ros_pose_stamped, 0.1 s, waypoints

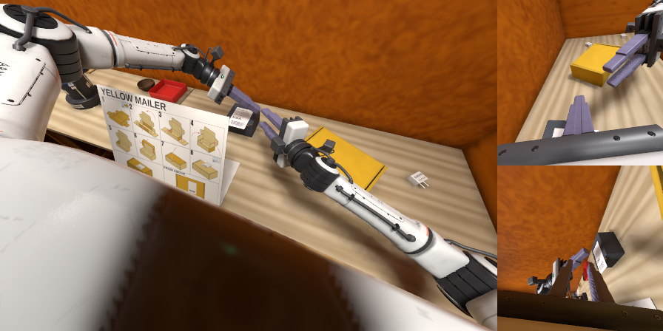R 529 150 981, 66 72 -19, -26 -2 -96, 34. L 596 207 950, 20 -80 -57, -97 -24 0, 0. Base. Head 24 57. Camera 134 29 1343, 49 22 -84, 41 -91 0
right_pose: {position: {x: 0.5287, y: 0.1495, z: 0.9814}, orientation: {x: -0.691, y: 0.344, z: -0.175, w: 0.610}}
right_gripper: {position: 0.0342}
left_pose: {position: {x: 0.5961, y: 0.2072, z: 0.9505}, orientation: {x: 0.698, y: -0.547, z: 0.364, w: 0.285}}
left_gripper: {position: 0.0000}
base: {forward: 0.0000, left: 0.0000, turn_left: 0.000}
head: {pan: 0.421, tilt: 1.000}

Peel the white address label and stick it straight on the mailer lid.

right_pose: {position: {x: 0.5099, y: 0.1729, z: 0.9487}, orientation: {x: -0.691, y: 0.344, z: -0.176, w: 0.610}}
left_pose: {position: {x: 0.5994, y: 0.1554, z: 0.9504}, orientation: {x: 0.699, y: -0.546, z: 0.364, w: 0.286}}
left_gripper: {position: 0.0003}
head: {pan: 0.427, tilt: 0.999}
